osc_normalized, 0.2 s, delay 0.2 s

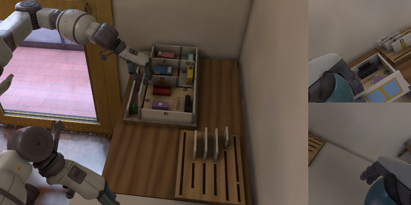R 651 -74 250, 0 -1 -100, 100 -5 0, 119, tips 21 -14 152, 30 130 154, 6 130 155. L 548 586 129, 19 0 -98, -96 -21 -19, 3, tips 21 -45 153, 30 -67 154, 6 -68 154. Base. Camera 947 -425 1042, -23 68 -70, 95 33 0

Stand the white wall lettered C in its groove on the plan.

[0.000, 0.000, 0.000, 0.000, 0.000, 0.000, -1.00, 0.000, 0.000, 0.000, 0.000, 0.000, 0.000, 0.000, 0.000, 0.000, 0.010, -0.005, -0.103, 0.003, 0.072, -0.001, 1.00, 0.000, 0.000, 0.000, 0.000, 0.000, 0.000, 0.000, 0.000, 0.000, 0.000, 0.000, 0.000]
